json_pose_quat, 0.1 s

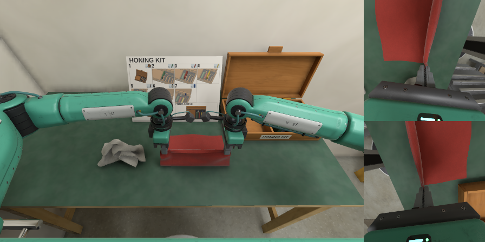R 463 -164 896, -14 0 -99, 99 -3 -14, 3. L 467 63 893, -15 0 -99, -99 3 15, 3. Base. Head 0 48. Camera 134 -1 1433, 66 0 -75, 0 -100 0
{"right": {"position": [0.463, -0.164, 0.896], "rotation": [0.049, -0.717, -0.693, 0.052], "gripper": 0.003}, "left": {"position": [0.467, 0.063, 0.893], "rotation": [0.053, 0.694, -0.716, -0.053], "gripper": 0.003}, "base": [0.000, 0.000, 0.000], "head": [0.000, 0.846]}

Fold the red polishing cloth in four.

{"right": {"position": [0.466, -0.165, 0.896], "rotation": [0.051, -0.717, -0.693, 0.053], "gripper": 0.004}, "left": {"position": [0.470, 0.064, 0.893], "rotation": [0.055, 0.694, -0.716, -0.055], "gripper": 0.000}}
